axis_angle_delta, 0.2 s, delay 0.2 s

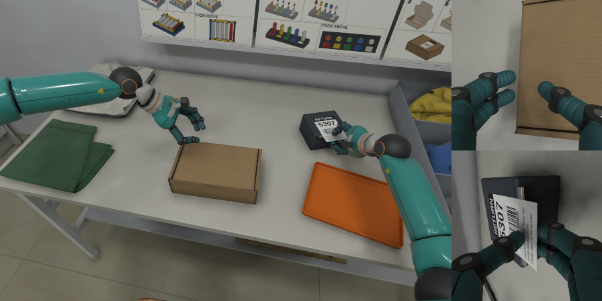R 753 -343 882, 72 29 -63, -57 -26 -78, 4, tips 0 -11 146, 12 11 147, -12 11 147. L 616 71 951, 23 -57 -79, -97 -4 -26, 24, tips 0 21 145, 12 -20 147, -12 -20 147. Base. Camera 124 -123 1477, 64 14 -76, 21 -98 -1

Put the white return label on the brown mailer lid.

right position: 0.0 0.0 0.8; gripper: 0.0; thumb: 0.0 0.8 -0.4; index: 0.0 -0.6 -0.3; middle: 0.0 -0.7 -0.3
left position: 0.0 0.0 0.0; gripper: 2.4; thumb: 0.0 -0.1 0.0; index: 0.0 0.0 0.0; middle: 0.0 0.0 0.0
base: 0.0 0.0 0.0
